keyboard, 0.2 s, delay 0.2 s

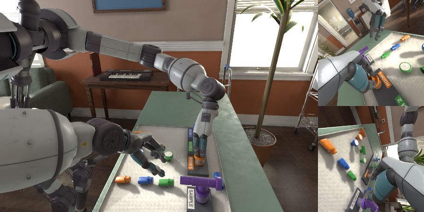R -5 444 480, 64 77 -10, 15 0 99, 24, tips 21 27 153, 22 89 155, 9 54 93. L 154 493 616, 0 100 0, 32 0 95, 12, tips 22 -41 153, 30 -73 154, 6 -73 154. Base. Camera 592, -1 43 90, 100 3 0

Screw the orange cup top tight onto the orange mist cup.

L> a1 f3 e9 x12
